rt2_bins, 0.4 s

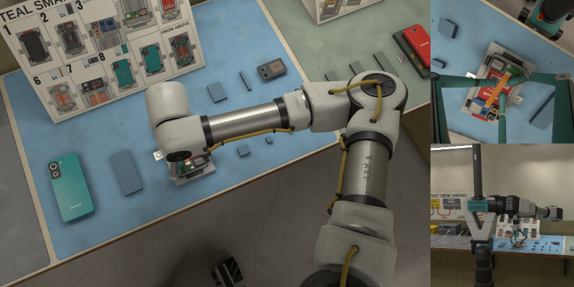R 464 -146 -1, 1 -2 -100, 6 100 -2, 24, tips 0 -20 167, 16 9 167, -15 9 167. Base. Camera 115 -80 993, 33 -14 -93, -42 -91 -1

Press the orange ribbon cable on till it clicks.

0 128 128 133 128 128 128 224 128 129 128 128 128 129 127 129 129 128 128 128
